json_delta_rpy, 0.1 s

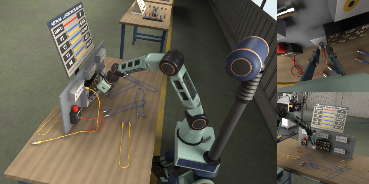R 650 -128 112, 56 -2 -83, -3 -100 0, 27. Base. Camera 290 886 955, 6 -81 -59, -98 -15 11

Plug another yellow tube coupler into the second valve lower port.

{"arm": {"position": {"x": -11.9, "y": 1.7, "z": 12.6}}}
